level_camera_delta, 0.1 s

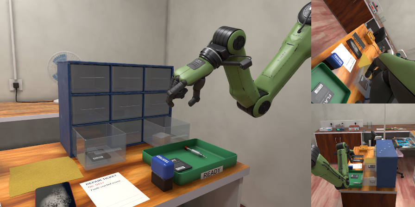R 74 96 580, -23 92 31, -82 -1 -57, 37, tips 15 11 113, 15 83 114, 6 44 75, -10 40 66. Camera 280, 1 16 99, 100 -4 0

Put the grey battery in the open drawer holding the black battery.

R500521499500500500501m501500500r500500500
